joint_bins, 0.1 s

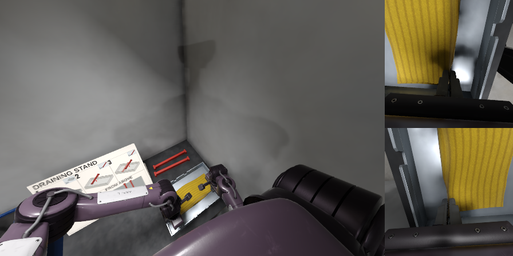R joints -27 -6 11 109 1 -81 73, 297 -278 873, 0 0 -100, 100 7 0, 3. L joints 66 0 -121 87 -58 -23 -89, 283 -35 873, 0 1 -100, -100 -6 0, 3. Torso joints 930. Base. Camera 124 -42 1644, 61 -35 -71, -50 -87 0

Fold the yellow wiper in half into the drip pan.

128 128 128 128 128 128 128 78 128 128 128 128 128 128 128 78 128 128 128 128
